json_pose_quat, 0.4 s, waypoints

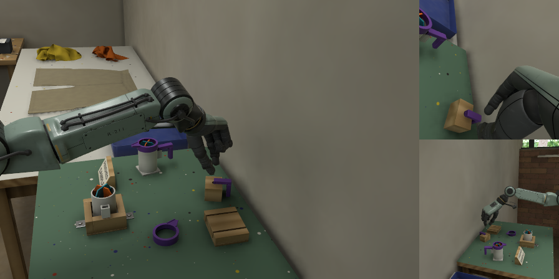R 778 -53 117, 24 -19 -95, 84 53 11, 8, tips 19 37 149, 21 75 151, 8 53 89, -13 49 80. Base. Camera 251 -673 597, 57 69 -45, 79 -61 5
{"arm": {"position": [0.778, -0.053, 0.117], "rotation": [0.154, 0.483, 0.862, -0.023], "gripper": 0.008, "thumb": [0.019, 0.037, 0.149], "index": [0.021, 0.075, 0.151], "middle": [0.008, 0.053, 0.089], "ring": [-0.013, 0.049, 0.080]}, "base": [0.000, 0.000, 0.000]}

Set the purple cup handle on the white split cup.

{"arm": {"position": [0.822, -0.065, 0.097], "rotation": [0.166, 0.338, 0.925, -0.052], "index": [0.020, 0.075, 0.150], "middle": [0.008, 0.052, 0.089]}}
